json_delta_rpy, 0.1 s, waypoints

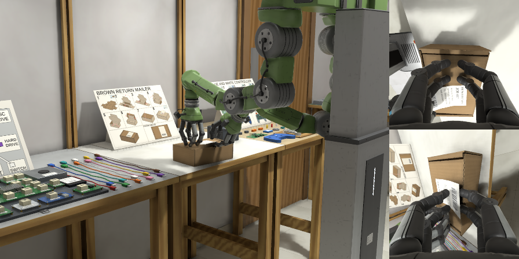R 478 10 95, 70 -8 -71, -70 8 -71, 16, tips 18 -16 146, 18 16 147, -18 16 146, -18 -16 147. L 553 89 84, 1 0 -100, 99 -12 1, 12, tips 18 14 146, 18 -14 146, -18 -14 146, -18 14 146. Base. Camera -771 1524 500, 66 -73 -18, -74 -67 0

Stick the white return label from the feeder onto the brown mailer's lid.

{"right": {"position": {"x": 2.6, "y": -0.4, "z": 1.2}, "thumb": {"thumb_x": 0.0, "thumb_y": -0.2, "thumb_z": 0.1}, "index": {"index_x": 0.0, "index_y": 0.3, "index_z": 0.1}, "middle": {"middle_x": 0.0, "middle_y": 0.3, "middle_z": 0.1}, "ring": {"ring_x": 0.0, "ring_y": -0.3, "ring_z": 0.1}}, "left": {"position": {"x": 0.1, "y": 0.2, "z": -2.5}, "rotation": {"roll": 0.0, "pitch": 0.8, "yaw": 0.3}, "grip": 0.15, "thumb": {"thumb_x": 0.0, "thumb_y": 7.0, "thumb_z": 3.1}, "index": {"index_x": 0.0, "index_y": 0.1, "index_z": 0.0}, "middle": {"middle_x": 0.0, "middle_y": -0.4, "middle_z": 0.1}, "ring": {"ring_x": 0.0, "ring_y": 3.2, "ring_z": 2.0}}, "base": {"forward": 0.1, "left": 0.0, "turn_left": 0.0}}
